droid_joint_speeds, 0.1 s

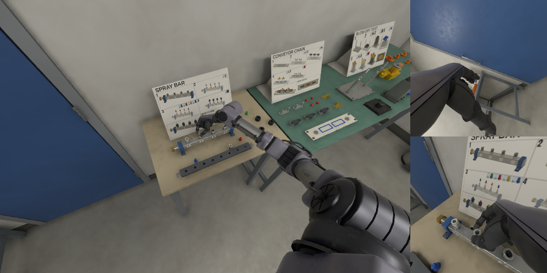R joints 8 41 87 64 -58 22, 526 -442 941, 4 58 -81, 95 -27 -14, 3, tips 15 34 124, 21 59 125, 5 45 63, -12 43 56, -28 41 51. L joints -10 24 110 154 41 -161, 503 376 929, 42 55 -72, -89 9 -45, 96, tips 15 12 123, 26 -105 124, 5 -106 125, -16 -106 122, -40 -102 103. Torso joints 554. Base. Head -53 56. Camera 203 -57 1655, 34 -44 -83, -80 -60 0

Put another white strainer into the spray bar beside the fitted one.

[0.01, -0.04, -0.09, 0.00, 0.03, -0.08, 1.00, 0.000, 0.000, 0.000, 0.000, 0.000, 0.000, 0.000, 0.000, 0.000, 0.000, 0.000, 0.000, 0.000, 0.000, 0.000, 0.00, -0.01, 0.00, 0.00, 0.00, 0.00, 0.00, 0.000, 0.000, 0.000, 0.000, 0.000, 0.000, 0.000, 0.000, 0.000, 0.000, 0.000, 0.000, 0.000, 0.000, 0.000, 0.000, 0.000, 0.000, 0.00, 0.00, 0.00]
